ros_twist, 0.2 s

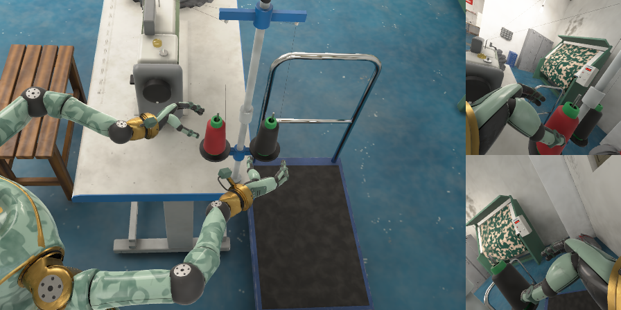R 609 -262 1023, 81 54 -24, 56 -83 0, 69, tips 13 -2 104, 18 80 106, 3 80 106. L 571 -57 1033, 54 -77 -34, -82 -58 0, 66, tips 13 1 105, 18 -79 105, 3 -79 105. Camera 61 -535 1941, 46 32 -83, 66 -74 8

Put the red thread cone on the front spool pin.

right_twist: {linear: {x: -0.001, y: 0.001, z: 0.001}, angular: {x: 0.00, y: 0.00, z: 0.00}}
right_gripper: {position: 0.068}
right_thumb: {thumb_x: 0.000, thumb_y: 0.000, thumb_z: 0.000}
right_index: {index_x: 0.000, index_y: 0.000, index_z: 0.000}
right_middle: {middle_x: 0.000, middle_y: 0.000, middle_z: 0.000}
left_twist: {linear: {x: -0.101, y: 0.139, z: 0.066}, angular: {x: 0.00, y: 0.00, z: 0.00}}
left_gripper: {position: 0.068}
left_thumb: {thumb_x: 0.000, thumb_y: 0.000, thumb_z: 0.000}
left_index: {index_x: 0.000, index_y: 0.000, index_z: 0.000}
left_middle: {middle_x: 0.000, middle_y: 0.000, middle_z: 0.000}
